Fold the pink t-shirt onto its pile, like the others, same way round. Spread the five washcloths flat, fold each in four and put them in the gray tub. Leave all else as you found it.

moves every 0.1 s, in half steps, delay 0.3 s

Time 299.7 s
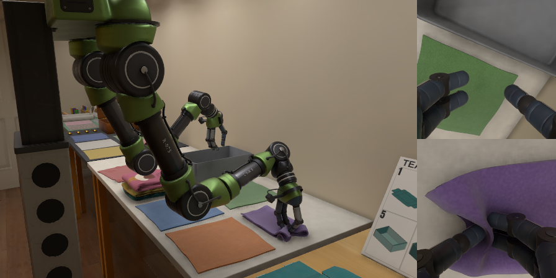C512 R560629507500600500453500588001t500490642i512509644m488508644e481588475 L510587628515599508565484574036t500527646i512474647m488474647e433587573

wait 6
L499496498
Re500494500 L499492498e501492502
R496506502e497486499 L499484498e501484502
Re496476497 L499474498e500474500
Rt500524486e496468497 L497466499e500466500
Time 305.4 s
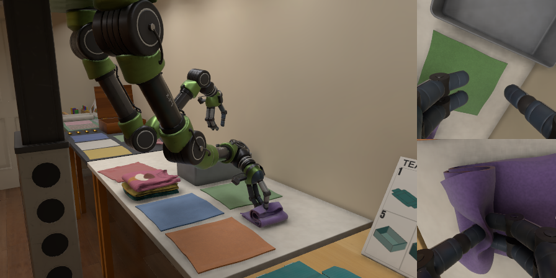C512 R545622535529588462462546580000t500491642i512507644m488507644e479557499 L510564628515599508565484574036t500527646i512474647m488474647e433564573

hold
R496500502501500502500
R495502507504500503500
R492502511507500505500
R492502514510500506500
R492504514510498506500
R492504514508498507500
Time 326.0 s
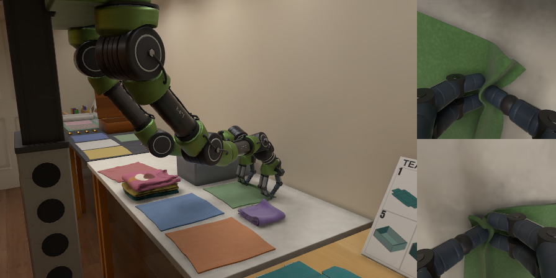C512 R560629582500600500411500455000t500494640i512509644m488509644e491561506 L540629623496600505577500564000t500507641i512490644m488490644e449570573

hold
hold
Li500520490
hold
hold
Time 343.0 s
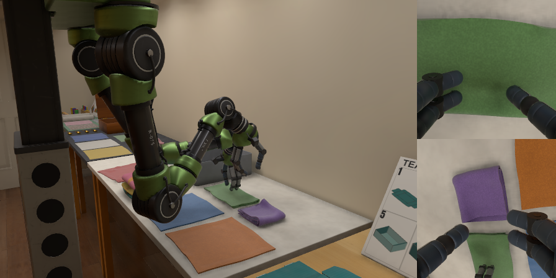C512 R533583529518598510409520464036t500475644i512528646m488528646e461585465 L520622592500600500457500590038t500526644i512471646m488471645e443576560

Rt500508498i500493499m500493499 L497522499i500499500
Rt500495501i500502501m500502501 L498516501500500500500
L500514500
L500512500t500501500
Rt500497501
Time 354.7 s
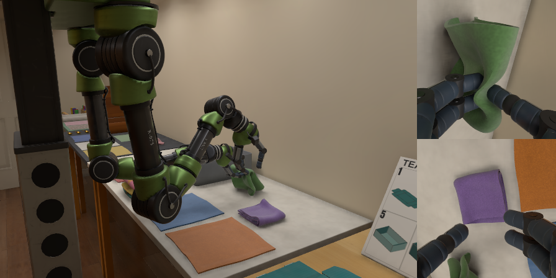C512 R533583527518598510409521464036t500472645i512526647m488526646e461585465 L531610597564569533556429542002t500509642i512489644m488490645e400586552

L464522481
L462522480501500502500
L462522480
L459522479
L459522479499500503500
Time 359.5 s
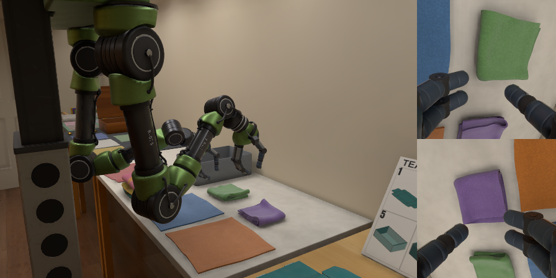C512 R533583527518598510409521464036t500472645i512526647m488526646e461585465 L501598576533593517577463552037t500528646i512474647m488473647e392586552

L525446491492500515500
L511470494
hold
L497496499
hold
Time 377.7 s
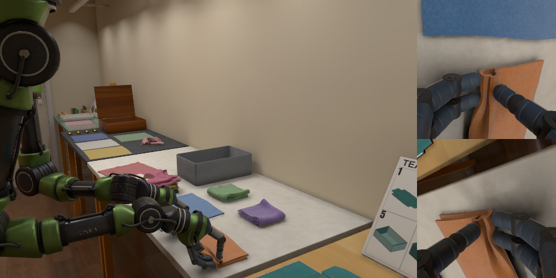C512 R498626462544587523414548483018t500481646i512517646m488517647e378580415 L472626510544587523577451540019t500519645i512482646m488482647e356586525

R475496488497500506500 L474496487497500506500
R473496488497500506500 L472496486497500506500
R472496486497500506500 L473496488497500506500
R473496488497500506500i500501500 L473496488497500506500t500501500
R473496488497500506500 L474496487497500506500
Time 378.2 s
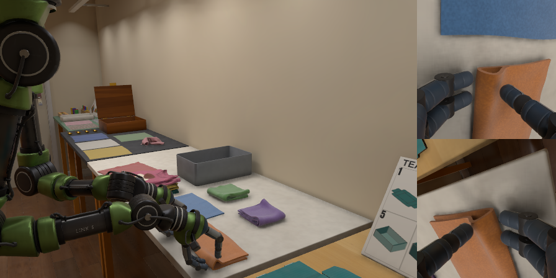C512 R494625460540589521412544481027t500477646i512521647m488522647e375579415 L468625508541589521579454541027t500522645i512478647m488478647e354586526

R475492488497500506500t500497500i500503500m500502500 L475494488495500507500t500503500i500498500m500498500
R485478492496500509500i500502500 L485480492494500510500t500502500
R497462499493500513500t500496500i500503500m500504500 L496462497492500515500t500504500i500496500m500496500
R506448503491500516500i500503500 L506448503492500515500
R510444506492500518500t500497500i500504500m500504500 L510444506492500518500t500504500i500496500m500496500
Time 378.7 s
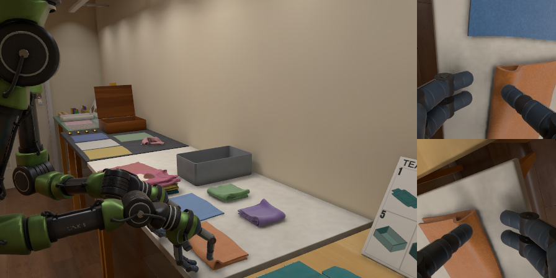C512 R489624457536591519410539480030t500476646i512523647m488523647e372578414 L463624506536592518581460542030t500525645i512477647m488477647e353586527

R509444504492500518500t500497500m500503500 L510444506492500518500i500497500m500497500
R508444507492502518500t500497500i500503500m500503500 L509442509492500518500
R514452517493512517500 L513440520492498514500
R522460531497524515500t500498500i500502500m500502500 L517438536492496511500
R525466541499532514500m500502500 L521438548494494510500
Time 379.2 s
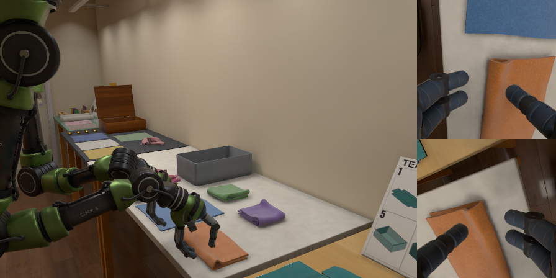C512 R490613458524596513406527479039t500471646i512528647m488528647e381581417 L465613506524596513585473544039t500529645i512473647m488473647e360586524

R527468545500536513500t500498500i500502500m500502500 L523438551494494510500
R528468546500538513500 L524436553494494510500
R528468546500538513500t500498500i500502500m500502500 L523436551494494510500
R527470545500538513500i500502500 L522436552494494510500
R525470541500536512500 L520440549494494510500
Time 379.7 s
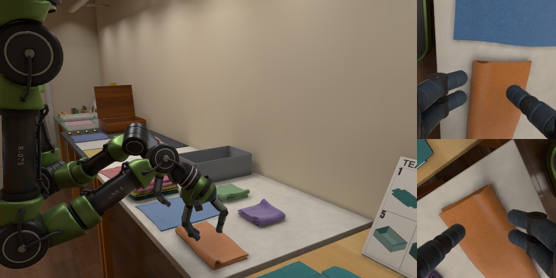C512 R496605466516598508401516499044t500469646i512530647m488530647e400585422 L469600516515598508586483549039t500529645i512472647m488472647e370585521

R516478530499526507500 L515458535
hold
R500494504 L500492504
hold
hold
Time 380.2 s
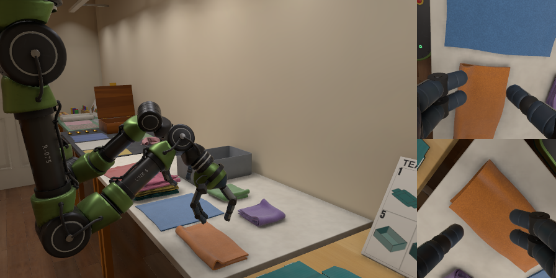C512 R500600474510599505403509522047t500467646i512532647m488531647e414586431 L474589524509599505585490552040t500529645i512472647m488472647e382583522

hold
R497510511501514502500 L490500528500498500500
R494522522500528504500 L481500553498496501500
R491530530500538504500 L475500575498494501500
R490532533498540505500 L472498582498494501500
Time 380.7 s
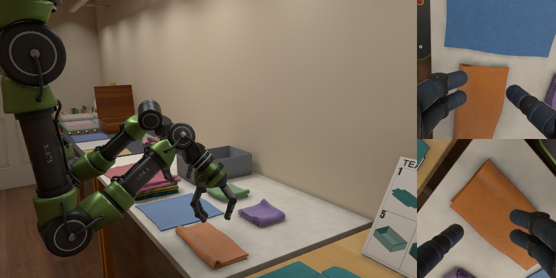C512 R500601474510599505403508524047t500467646i512532647m488531647e414586431 L473589525509599505585490552040t500529645i512472647m488472647e382583522

R489532531498540505500 L472498582500494500500
R489532531500542504500 L472498579500494500500
R489532531500542504500 L472500579501492502500
R489532531500542504500 L472500579499492503500
R491532530498542505500 L473498581
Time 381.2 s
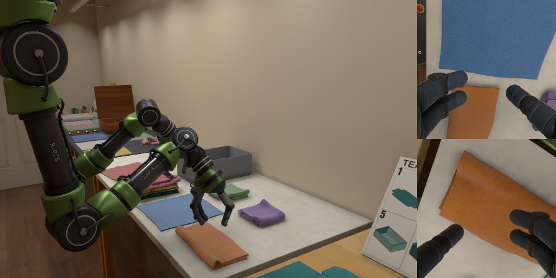C512 R498608480507600502414505550047t500467646i512532647m488531647e419585436 L468589542509600504582491556040t500529645i512472647m488472647e378584526

R491532530498542505500 L473498581498494501500
R492532532500540504500 L473498581500494500500
R490532533500540504500 L472498579500492500500
R491532530501542506500 L472498579501492502500
R492530527500540504500 L472498579499492503500
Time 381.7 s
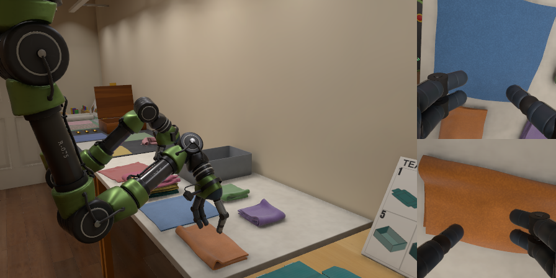C512 R497615487504600500434502575047t500467646i512532647m488531647e424584442 L462589559507600503579492560040t500529645i512472647m488472647e376584530

R493532520500528504500 L471500577498492501500
R494534510 L470500575500490500500
R496534502 L469498572500490500500
R499532498 L468498567502490499500
R499528498 L477498546502492499500
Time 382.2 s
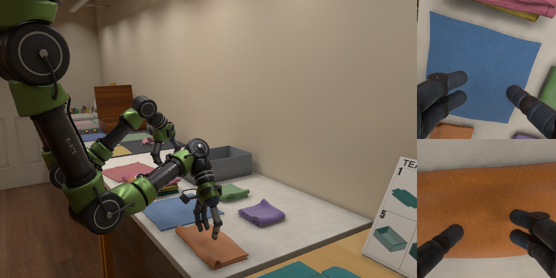C512 R495622492500600499453501588047t500467646i512532647m488531647e428582447 L457589576506600503576494565040t500529645i512472647m488472647e376584533

R499522498 L488498525
R499516498
R499514498
Rt500499500m500501500
hold
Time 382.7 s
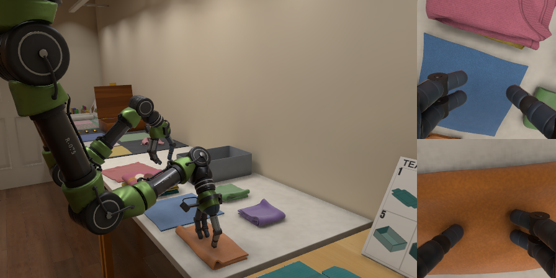C512 R495628493500600500454500589047t500467646i512532647m488531647e427582447 L453589586506600503572493569040t500529645i512472647m488472647e375584536

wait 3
L501500497
Rm500502501
Ri500501501 L503498496
L501498497
hold
Rm500502501
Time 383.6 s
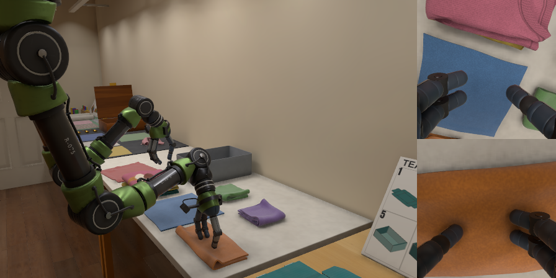C512 R495628493500600500454500589047t500467646i512532646m488531646e427582447 L453589586506600504572493569040t500529645i512472647m488472647e375584536

hold
Rm500501500
Rt500507498i500495499m500495499
Rt500515497i500489498m500489498
Rt500519495i500485497m500486497
Rt500519494i500484496m500484496
Rt500512497i500488498m500489498
Rt500503500i500495500m500495500 L498498496
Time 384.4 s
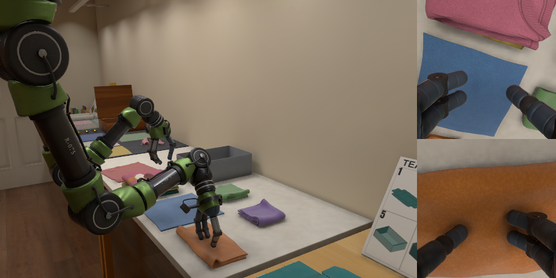C512 R495629493500600500454500589028t500479643i512524645m488523645e427582447 L453589586506600504572493569040t500529645i512472647m488472647e376584536

Rt500498503i500499502m500499502
Rt500495503i500502502m500502502
Rt500491503i500507502m500506502
Rt500488503i500510502m500510502
Rt500488503i500510502m500510502
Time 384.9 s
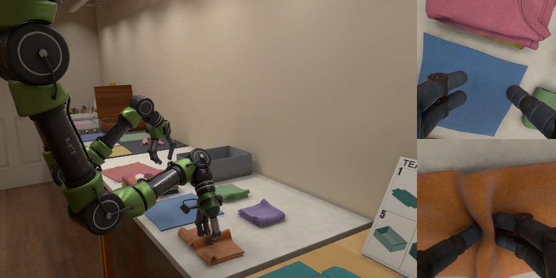C512 R495629493500600500454500589012t500486642i512515644m488515644e427582447 L453589585506600504572493569040t500529645i512472647m488472647e375584536

Rt500490503i500510503m500510503
Rt500494502i500506502m500506502
Rt500501500i500501501m500501501
Rt500508498i500495499m500495499
Rt500514496i500491498m500491498
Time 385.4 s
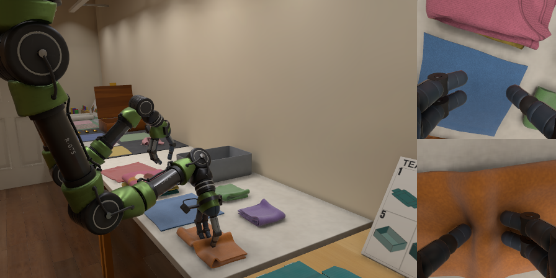C512 R495628493500600500454500589032t500474645i512523646m488523646e427582447 L453589585506600504572493569040t500529645i512472647m488472647e375584536

Rt500517494i500488497m500488497
Rt500520491i500483495m500483495
Rt500515494
Rt500509497i500490497m500490497
Rt500510496i500490497m500490497
Rt500512495i500489496m500489496
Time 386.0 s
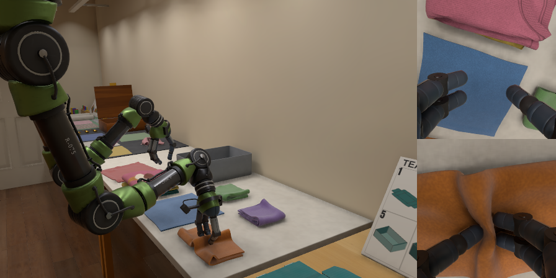C512 R495629493500600500454500589006t500490640i512513643m488513643e427582447 L453589585506600504572493569040t500529645i512472647m488472647e375584536

Rt500515493i500486495m500486495
Rt500520489i500482492m500482492
Rt500521489i500481492m500481492
Ri500481492
Rm500481492
Rt500521488
Ri500480491
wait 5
R498488496502498495500
R497472495503498489500
R497458495506496485500m500480491
R497452495508496485500
R498450496509496484500t500522488
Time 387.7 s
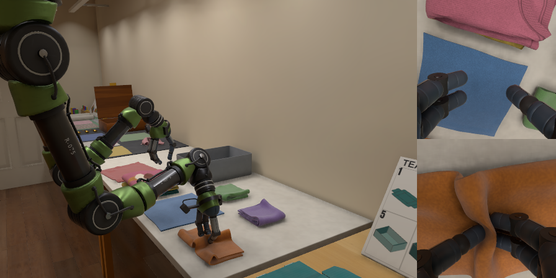C512 R495627492503600501453500588003t500491641i512511644m488512644e426582446 L453589585506600504572493569040t500529645i512472647m488472647e375584536

R496450497508496485500
R496450497508496485500
R498452496508494485500
R505452497503484485500i500480491
R512452498500474487500
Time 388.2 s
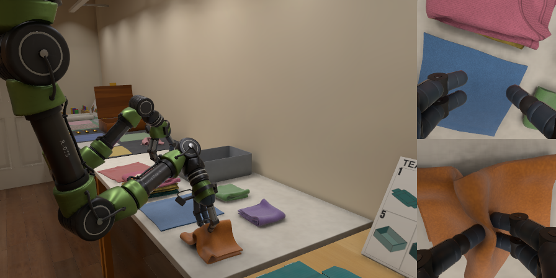C512 R495617492514599507450501587003t500491641i512511644m488511644e422584442 L453589585506600504572493569040t500529645i512472647m488472647e375584536

R520454498495466487500
R521456497495462487500
R521456497495462487500
R520454498495462487500
R520454498495462487500
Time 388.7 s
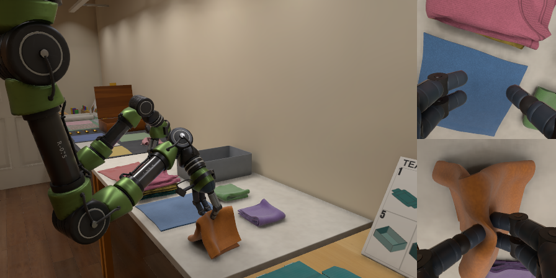C512 R498607492522597510436506576003t500491641i512511644m488511644e420584440 L453589585506600504572493569040t500529645i512472647m488472647e375584536

R521456500495462487500
R521468500493462488500
R522482502492464489500
R521492505492466489500i500479490
R521496505492466489500m500480490
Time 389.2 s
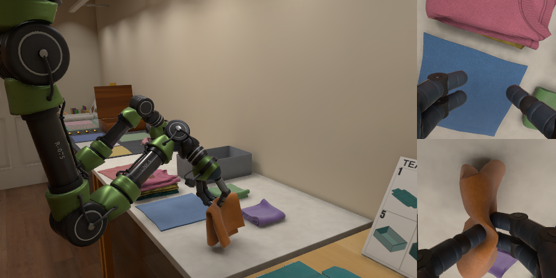C512 R503598492527595514418516555002t500492641i512511645m488511644e419585438 L453589585506600504572493569040t500529645i512472647m488472647e375584536

R521496505492466489500
R523496504490466490500
R523494504490466490500
R521496505490466490500t500522488
R521496505493466490500
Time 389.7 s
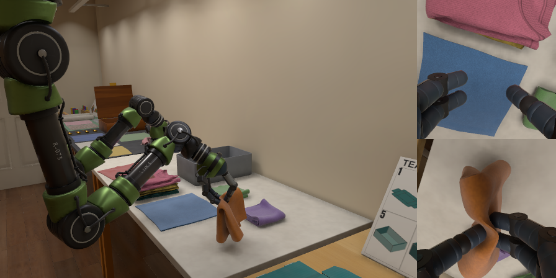C512 R508597493531594515408525531002t500492641i512511645m488511644e418585437 L453589585506600504572493569040t500529645i512472647m488472647e375584536

R521496505493466490500
R523496504492466489500
R521496505490466490500
R521496505490466490500
R521496505492464489500
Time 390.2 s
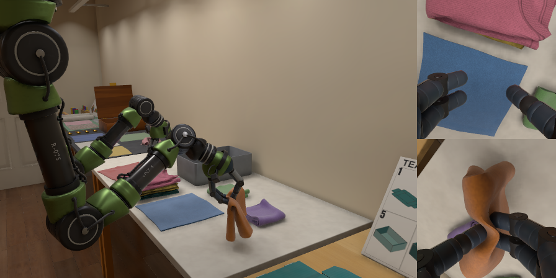C512 R513596495533593516406533505002t500492641i512511645m488511644e418585435 L453589585506600504572493569040t500529645i512472647m488472647e375584536

R523496504492464489500
R523498504492466489500
R521506505498476483500
R520518507504486475500
R518526508511492469500
